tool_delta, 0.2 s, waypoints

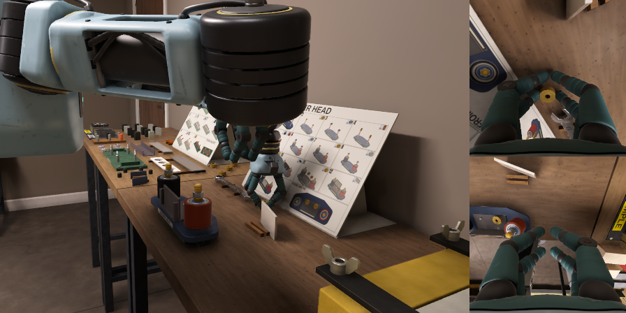R 13 128 624, 0 100 0, 51 0 -86, 6, tips 19 -11 131, 19 11 131, -19 11 131, -19 -11 131. L 87 316 897, 0 100 0, -99 0 -10, 1, tips 19 12 128, 19 -6 126, -19 -20 131, -19 19 131. Base. Camera 334, 1 21 98, 100 -3 0

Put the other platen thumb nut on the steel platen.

R500500500500500500501t500500500i500501500m500500501r500500500 L500500492500500500511t500502501i500496501m500510497r500490497
